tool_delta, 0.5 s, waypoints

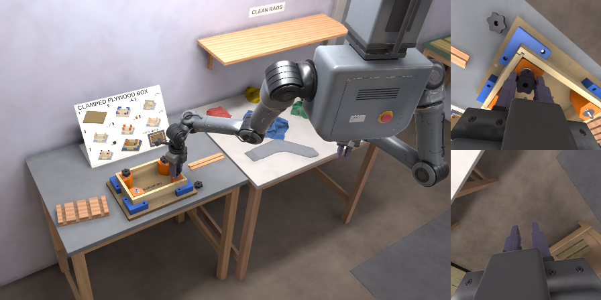R 613 1192 1431, 0 100 0, 100 0 -2, 22. L -106 1305 1388, 0 100 1, -54 0 -84, 33. Base. Camera 1420, 5 64 76, 100 -8 0

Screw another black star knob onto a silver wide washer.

R500500500 L500500504500500496467 B500500500
